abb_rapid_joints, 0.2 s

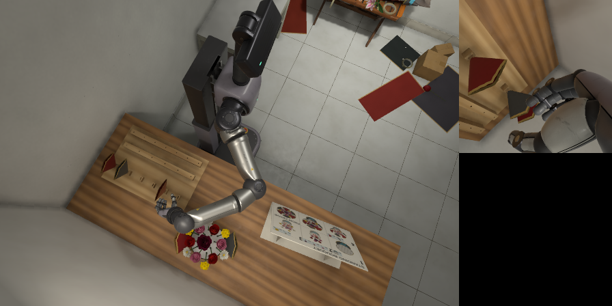R joints 81 36 -101 98 62 -79 -42, -14 -534 325, -50 65 -57, -45 -76 -47, 32, tips 13 17 104, 18 62 105, 3 61 105, -10 62 102. Torso joints 834. Base. Camera 231 -488 1427, -9 21 -97, 90 44 1
MoveAbsJ [81.4,36.0,-100.6,98.0,61.9,-79.2,-41.6], vmax, fine, tool0;
g_MoveTo 32.3;
Set_thumb [13.0,16.9,104.2];
Set_index [17.6,62.2,105.4];
Set_middle [3.5,61.4,104.8];
Set_ring [-10.1,62.4,102.2];
Set_torso [833.8];
Set_base [0.0,0.0,0.0];

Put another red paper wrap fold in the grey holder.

MoveAbsJ [78.1,41.9,-98.6,93.7,59.8,-81.0,-29.9], vmax, fine, tool0;
g_MoveTo 32.6;
Set_thumb [13.2,16.6,104.2];
Set_index [17.6,62.1,105.4];
Set_middle [3.4,61.4,104.8];
Set_ring [-10.0,62.4,102.1];
